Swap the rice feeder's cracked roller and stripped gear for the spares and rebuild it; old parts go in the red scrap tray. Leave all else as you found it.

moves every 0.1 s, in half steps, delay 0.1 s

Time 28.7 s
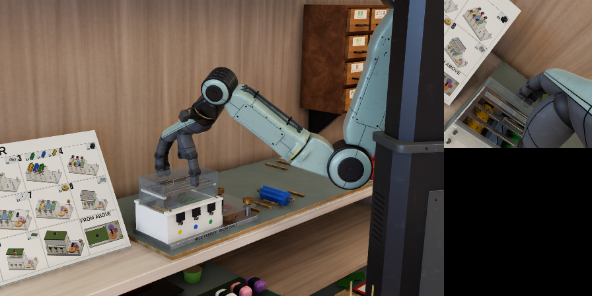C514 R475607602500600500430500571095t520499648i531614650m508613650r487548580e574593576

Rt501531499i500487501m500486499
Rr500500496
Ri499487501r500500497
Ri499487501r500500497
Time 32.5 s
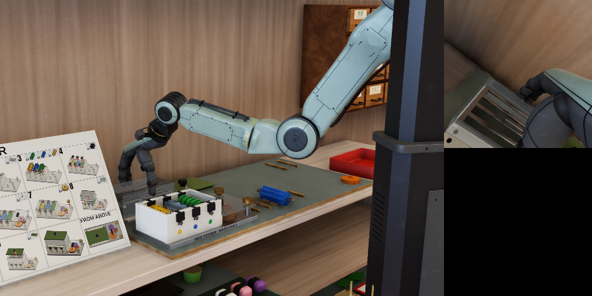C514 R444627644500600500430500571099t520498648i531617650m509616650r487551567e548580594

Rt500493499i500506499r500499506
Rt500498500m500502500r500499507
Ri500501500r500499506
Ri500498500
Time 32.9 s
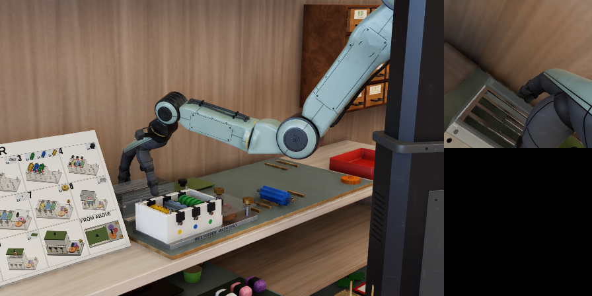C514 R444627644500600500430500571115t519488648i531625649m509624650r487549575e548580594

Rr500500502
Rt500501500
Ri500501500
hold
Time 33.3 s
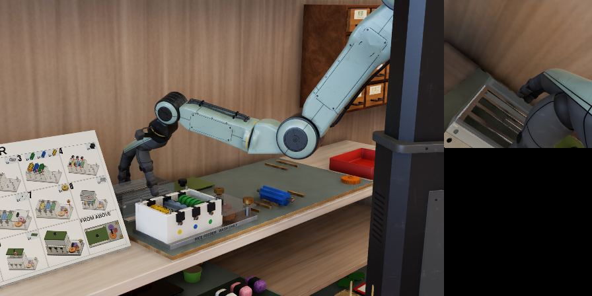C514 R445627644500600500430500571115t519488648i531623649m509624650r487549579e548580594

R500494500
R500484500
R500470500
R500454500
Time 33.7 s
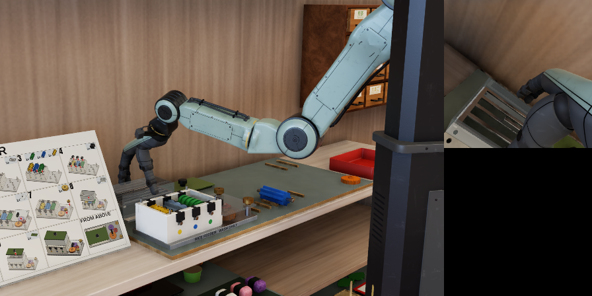C514 R445626644500600500430500571115t520489648i531624649m509624650r487549579e548580594

R511444498t500503501i500496500m500497500
R539446490t500506501i500492500m500494500
R568458484500498500500t500509501i500490500m500491500
R591478478t500509500i500490500m500490500
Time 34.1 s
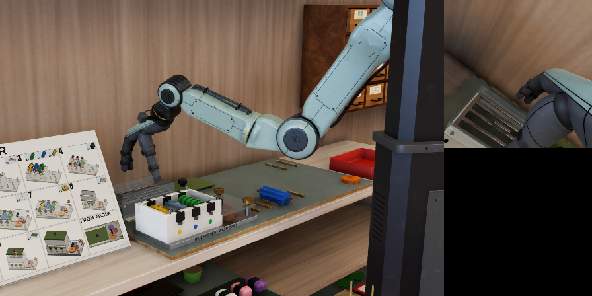C514 R448615643500600500430500571110t520491648i531619650m509621650r487549579e550581594

R605494476498498499500i500490500m500489500
R610502475500496497500t500505498i500490500m500489500
R609502474t500504498i500490500m500489500
R608502475t500507500i500490500m500489500
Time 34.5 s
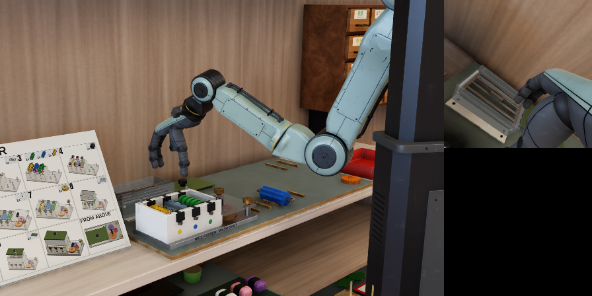C514 R470612638499600501428499570086t520502649i531606650m509607650r487549579e567590588

R608502475500498497500t500509500i500489500m500489500
R609502474t500510500i500489500m500489500
R609502474498498499500t500511500i500489500m500489500
R610502475498498499500t500511500i500495500m500495500
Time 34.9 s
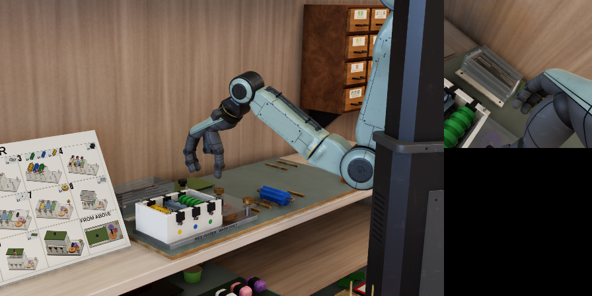C514 R493612632499600501427499568062t520512649i531592650m509593650r487549579e587595580

R602508476500496497500t500511500i500495500m500495500
R584526481t500510500m500496500
R561538486t500503500i500496500
R532536493t500499500i500500501m500499500
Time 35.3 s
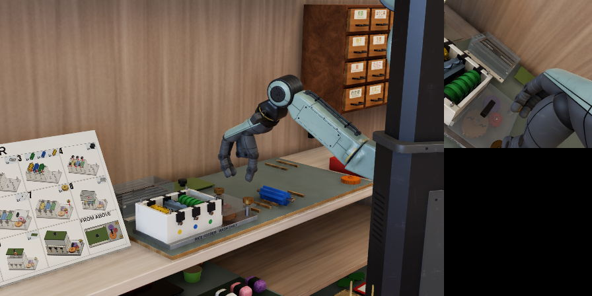C514 R517615626499600501426499567039t520526649i531584650m508584650r487549579e610595567

R510528497498500499500t500501500i500501500
R500514500t500504499i500499499m500498499
Rt501513497i499494498m499494498r500500497
Rt500501500i500501500m499500500r500499500
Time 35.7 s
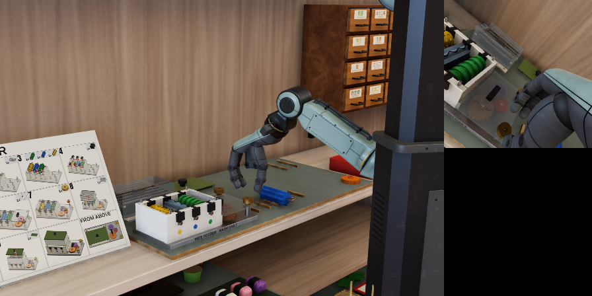C514 R519620626500600500426500567035t520528648i531583649m508583649r487549579e612595566

Rt500502500i500499500m500499500
Rt499495502i501503501m500504501r500500502
hold
Rm500502501
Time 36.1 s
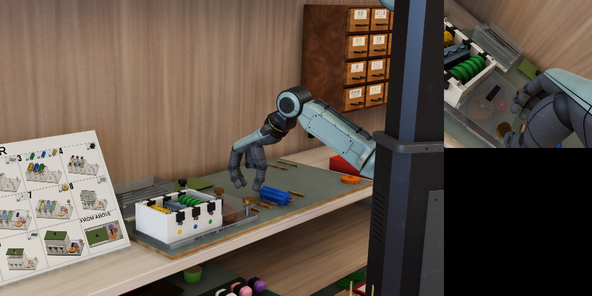C514 R519620626500600500426500567034t520530648i531582650m508583649r487548580e612595566

Ri500501500
hold
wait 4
R500512500
R501526498
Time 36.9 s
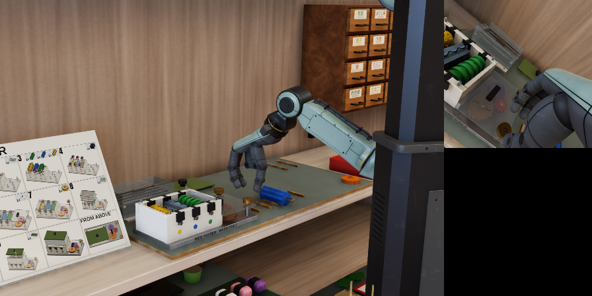C514 R519620626500600500426500567037t519528649i531584650m508584650r487548580e612595566

R501536498
R501538498t500503500i500499500m500498500
R500528500t500506500i500495500m500495500
R500516500t500506500m500495500
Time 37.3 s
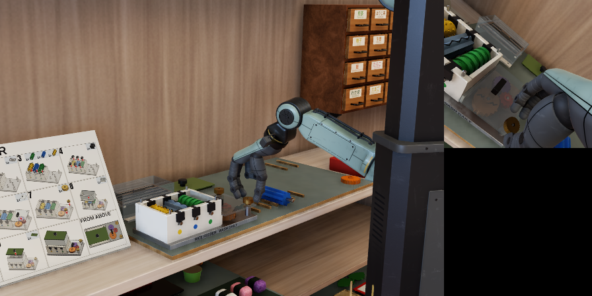C514 R519628625500600500426500567032t519531649i531582650m508582650r487548580e614594564

Rt500506500i500495500m500495500
Rt500500499i500495500m500495500
Ri500495500m500495500
Rt500499500i500495500m500495500
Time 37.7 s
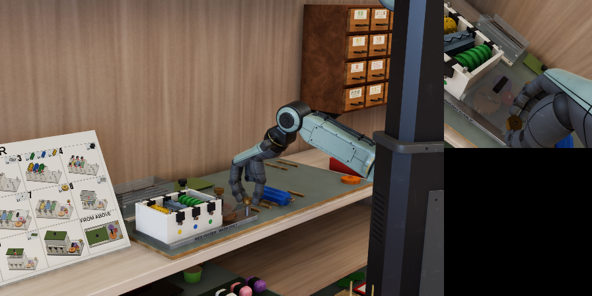C514 R519629625500600500426500567023t519533648i531575650m508575650r487548580e615594564

Ri500495500m500495500
Ri499500500m500494500
Rt501504499i499498499m500498499r500500499
Rt501508498i499497499m500498498r500500497
Rt501511497i499494498m500496497r500500496
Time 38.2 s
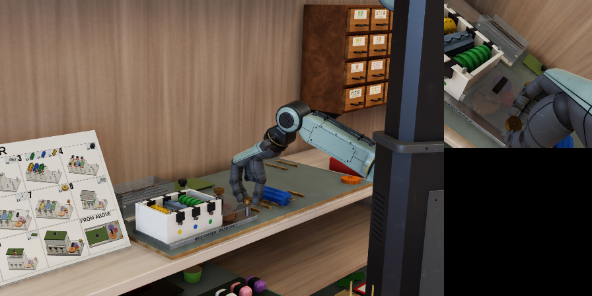C514 R519629626500600500426500567020t519533649i531574650m508572650r487549579e615594564

Rt500506499i500496499m500497498
R500500500500496500500r500500497
R500500500500478500500r500500497
R500500500500458500500r500500497
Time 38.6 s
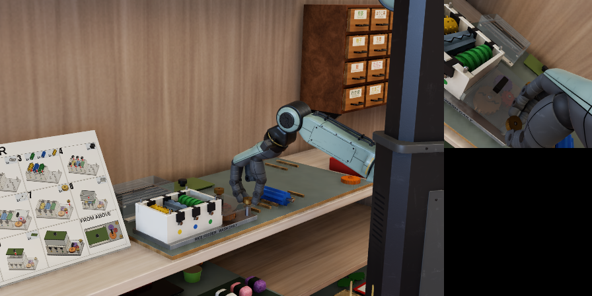C514 R519629626500600500423500564020t519534649i531573650m508572650r487549575e615594564

R500500500500448500500r500501497
R500500500500444500500t501507498i499495498m500496498r500501497
R500500500500442500500t501508498r500501497
R500500500500438500500r500501497
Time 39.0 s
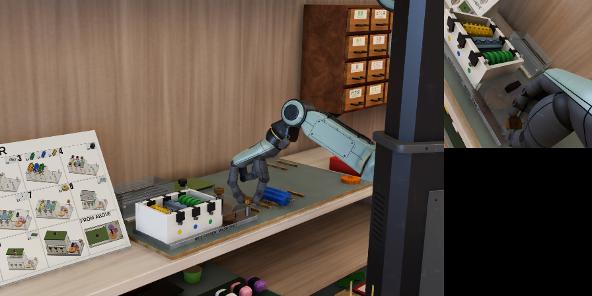C514 R519629626500600500404500529019t519534648i531573650m508572649r487550571e610595564

R500500500500434500500
R500500500500430500500t500508498r500501498
R500500500498430499500r500501499
R500500500498432499500
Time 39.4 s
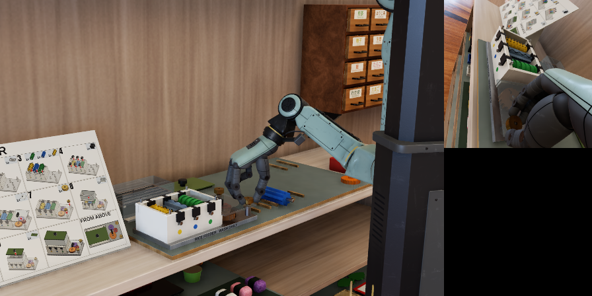C514 R519629625499600501403499478019t520535648i531574650m508572649r487551568e601596571

R502500501498436499500t500506499i499496499m500497499
R502498501498460499500t500502500i500499500m500499500
Rt500499500i500500499m500500499
R500500500501500498500i500500499m500501500
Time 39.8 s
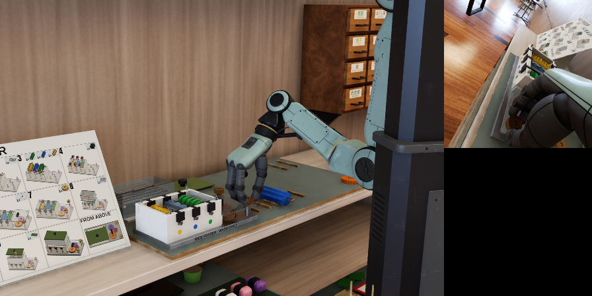C514 R519629626500600500418499443020t520534649i531575650m508573650r487551568e593595582

Rt500499500i500501500
R502500501500500500500t500499500m500501500
R502500501t500497500i500503500m500503500
Rm500504500
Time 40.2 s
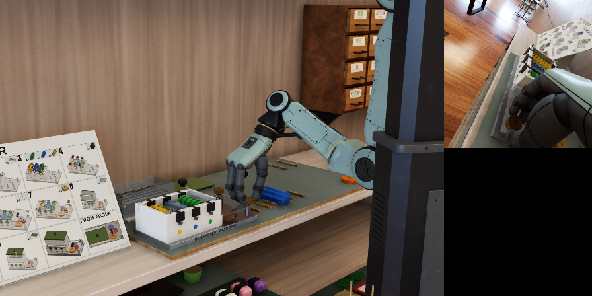C514 R519629626500600500418500443024t519532648i531577650m508575650r487551568e593595582

Rt500499500
Ri500502500m500504500r500498505
R500500500500504500500r500499506
R500500500500528500500i500502500r500499506
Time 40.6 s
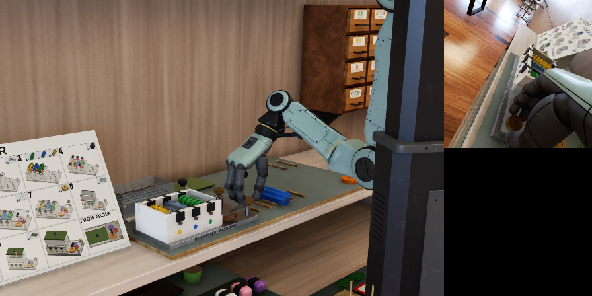C514 R519629626500600500417500444029t519531648i531579649m508579650r487550570e593595582

R500500500500554500500m500501500r500499506
R501500498500564500500r500499506
R501498498502566501500r500499504
R500498497502566501500
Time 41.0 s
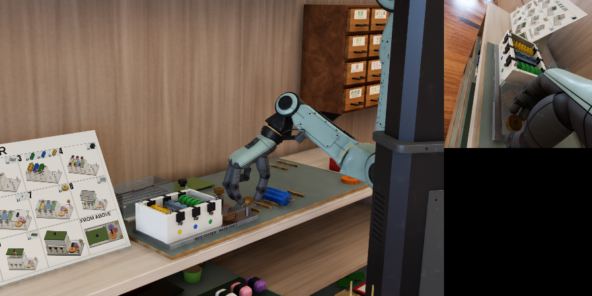C514 R519629626501600499402500480030t519531648i531581649m508580650r487549578e599596575

R498500499502566501500r500500501
R500500500502564501500
R500500500502560501500
R495498514502540501500
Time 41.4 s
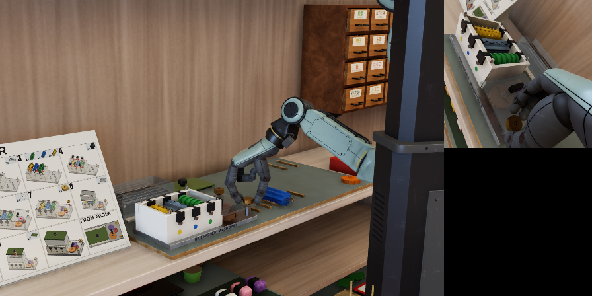C514 R519629626500600500406501534030t519531648i531581649m508581650r487549580e610595564

R489498529
R481498531
R477500523
R471500514t501505499
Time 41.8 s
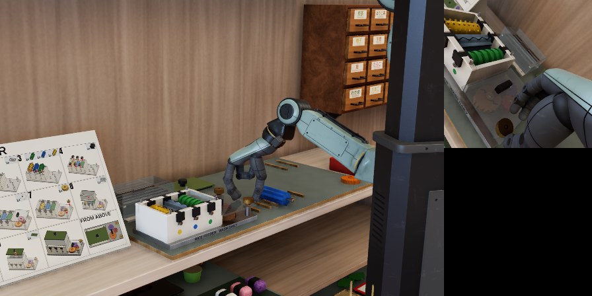C514 R516629631500600500408500540035t517526649i531581649m508581650r487549580e606595567

R469500503t502507499
R471500492t504508499
R474500482t507508500
R483500471t508505500
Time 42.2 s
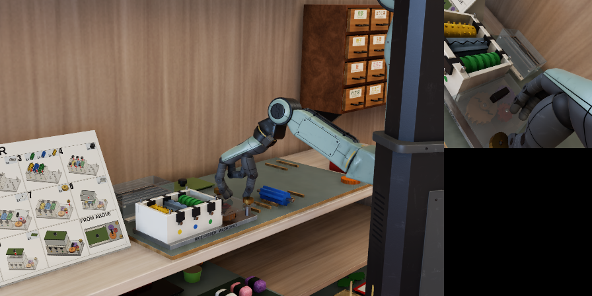C514 R510629631500600500408500540026t515535648i531581649m508581650r487549580e603596571

R496502468t508500501
R509502470t506497501
R518502474t504494501
R524502483t502492501
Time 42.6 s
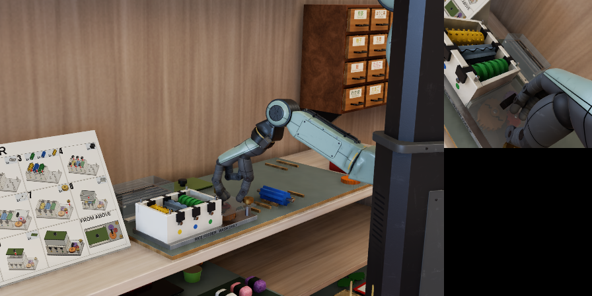C514 R510628626500600500408500540022t523540647i531581649m508581650r487549580e606595569

R530504492t499490502
R531502505t496490502
R526502516t493490502
R517502524t491493501
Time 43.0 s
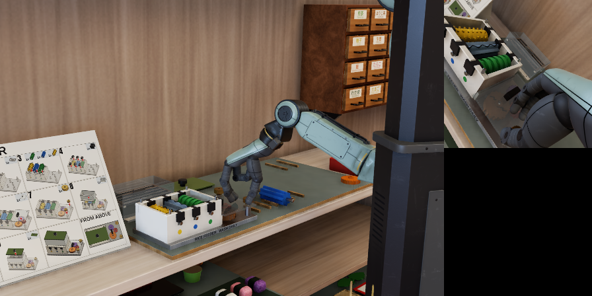C514 R516628625500600500408500540031t528531649i531581649m508581650r487549580e610595566

R505502531t490498500
R494502530t492503499
R484500523t494506499
R475498514t498507499
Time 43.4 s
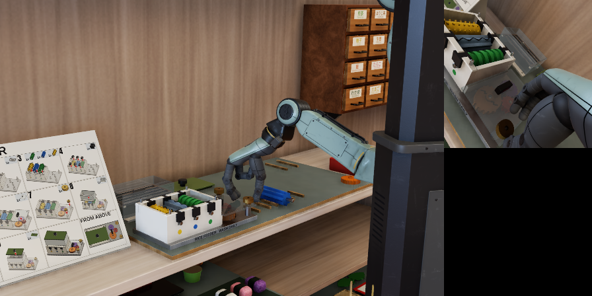C514 R516629631500600500408500540036t515525649i531581649m508581650r487549580e606595568

R473500503t501507499
R474500492t504507499
R478500482t505505499
R486500475t507504500
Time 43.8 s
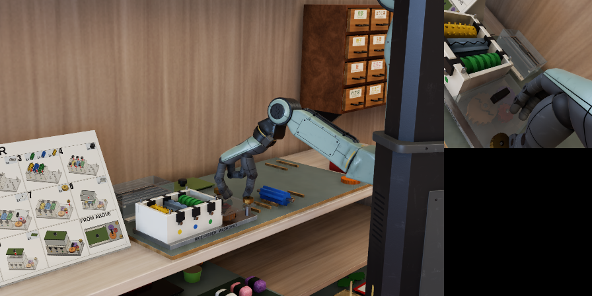C514 R511629631500600500408500540029t512532648i531581649m508581650r487549580e604596570

R495502469t508501500
R507504469t508497501
R519504472t507494502
R527502482t504491502
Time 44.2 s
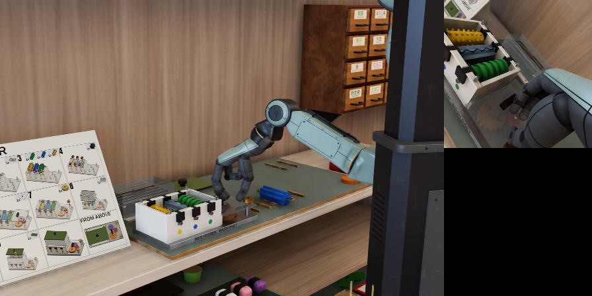C514 R510628626500600500408500540022t521540647i531581649m508581650r487549580e605595569

R532502493t501489503
R531504505t497489502
R527504517t494490502
R519502525t492494501
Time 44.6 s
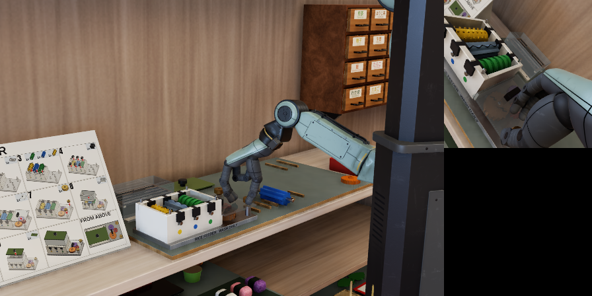C514 R516629625500600500408500540033t527528649i531581649m508581650r487549580e610595565

R508500530t491498500
R495500528t492503499
R483500525t494506499
R476500517t497508499
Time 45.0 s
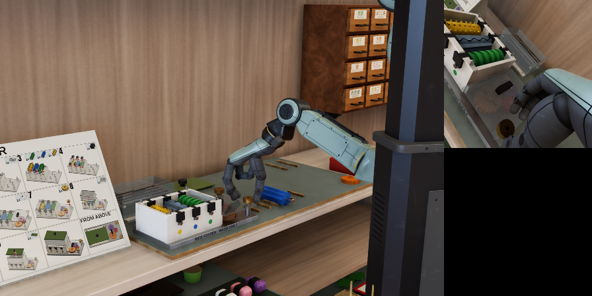C514 R516629630500600500408500540038t517523650i531581649m508581650r487549580e607595566

R474500506t500508499
R474500492t503508499
R478500482t505506499
R486500475
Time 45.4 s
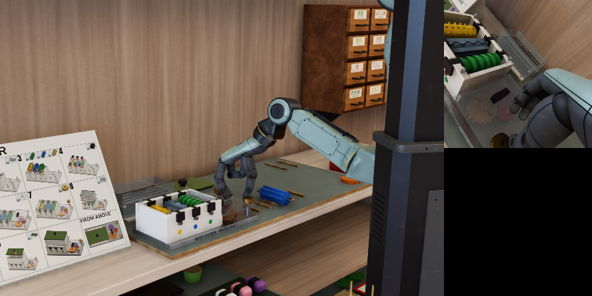C514 R511629631500600500408500540029t512532648i531581649m508581650r487549580e604596570

R495502469t508501500
R507502469t508497501
R519504472t507494502
R527504482t505492502
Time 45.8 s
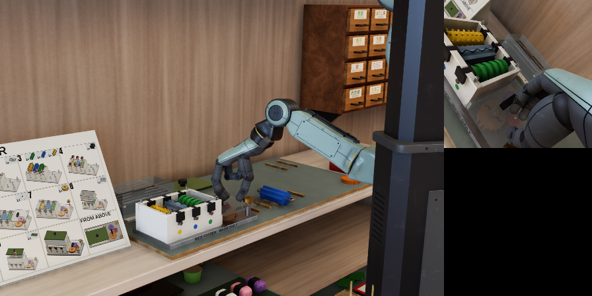C514 R510628626500600500408500540022t521540647i531581649m508581650r487549580e605596569

R532504493t501490502
R533502506t498489502
R527502517t495490502
R519502525t491493501
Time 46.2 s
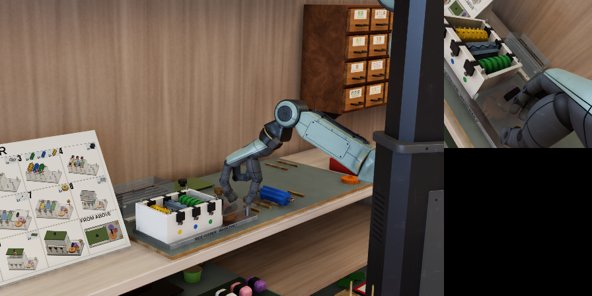C514 R516628625500600500408500540030t528531649i531581649m508581650r487549580e610595566

R508502530t490498500
R495502528t490502500
R483500525t493506499
R476498517t497508499
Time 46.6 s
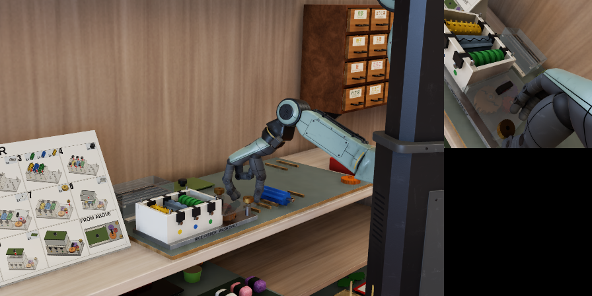C514 R516629630500600500408500540039t517522650i531581649m508581650r487549580e607595566

R474500506t501509499
R475500494t503508499
R478500482t505508499
R485500472t507506499
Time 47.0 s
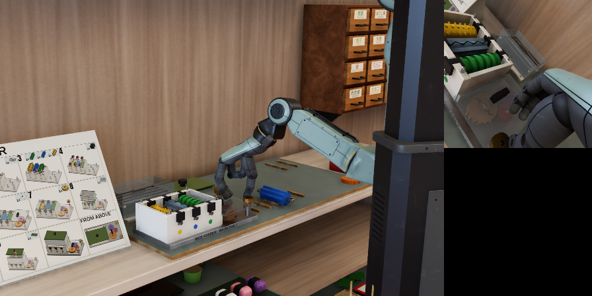C514 R511629631500600500408500540030t512531648i531581649m508581650r487549580e603596570

R495500469t509502500
R507502469t509497501
R518504474t507494502
R517504483t504492502
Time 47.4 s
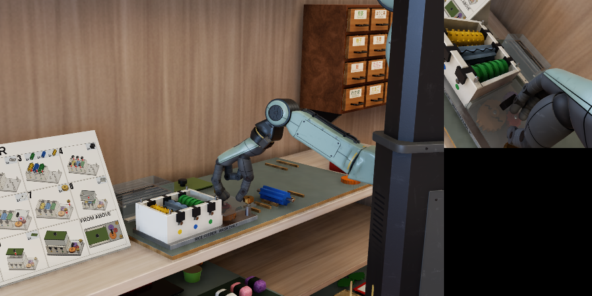C514 R510628625500600500408500540022t522540647i531581649m508581650r487549580e607595568

R510504492t501490503
Rt498490502
Rt496491502i500500501
Rt495492501
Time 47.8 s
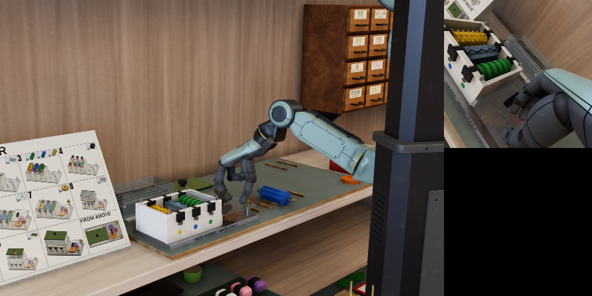C514 R511628624500600500408500540027t525534649i531580649m508581650r487549580e608595568

Rt494493501
R506502499t493494500i500501500
R516502499t493496500
R526502501t493497500
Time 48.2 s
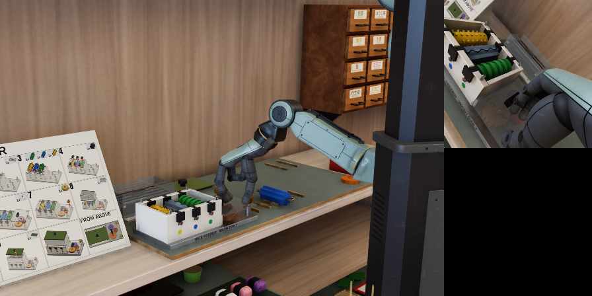C514 R512628624500600500408500540032t523530649i531581650m508581650r487549580e608595568

R529502511t492498500
R527502521t491499500
R515500528t492502499
R503500531t494505499
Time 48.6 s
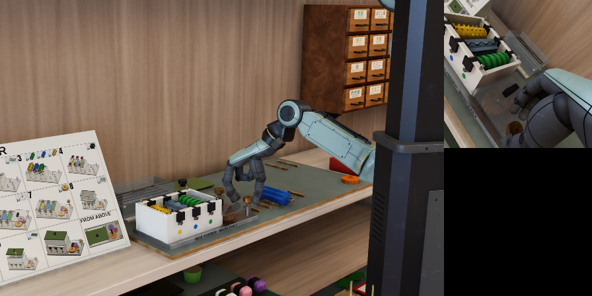C514 R517629627500600500408500540037t516525650i531581650m508581650r487549580e609595565

R490500528t498506498
R483500520t501506499
R476498513t503506499
R474500502t504504500
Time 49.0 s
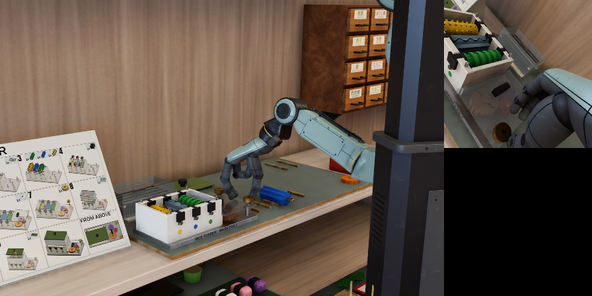C514 R515629632500600500408500540032t513530648i531581650m508581650r487549580e606595568

R474500492t505504500
R477500481t506504500
R488500472t508503500
R499502467t509499501
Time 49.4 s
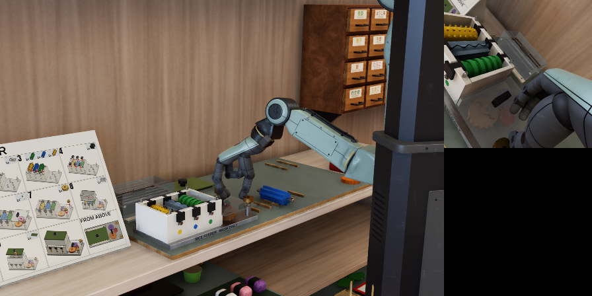C514 R510628630500600500408500540025t514536647i531581650m508581650r487549580e603596571

R510502468t508495501
R520504475t505493502
R529504486t502491502
R532504496t499490502i500499500
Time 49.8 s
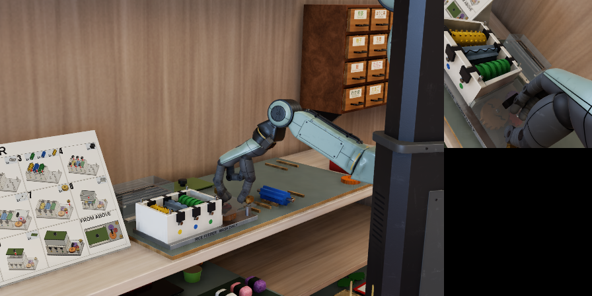C514 R511628624500600500408500540023t525539647i531581650m508581650r487549580e607595568

R531502507t496489502
R525502517t494492501
R513502526t492497500
R504500529t493502499
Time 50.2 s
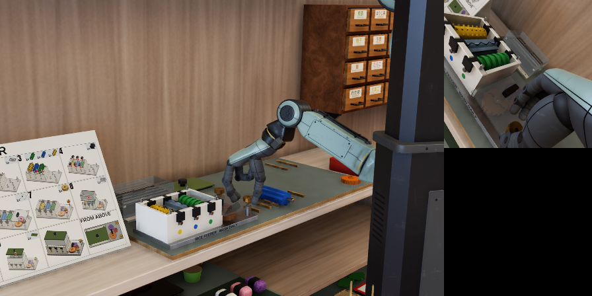C514 R517629627500600500408500540038t522524650i531580650m508581650r487549580e609595565

R492500526t495505499
R482500522t498507499
R476500513t501507499
R474500502t503507499
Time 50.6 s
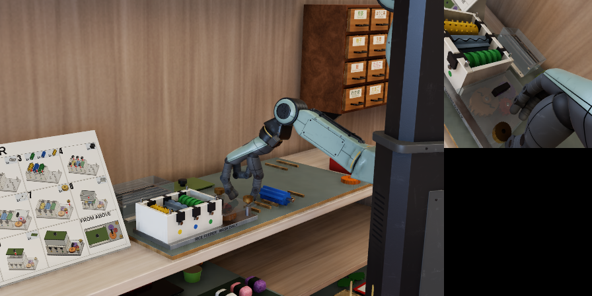C514 R514629632500600500408500540034t515528649i531580650m508581650r487549580e605596569

R475498490t504506499
R478500480t505504500
R487502474
R499502470t505498501
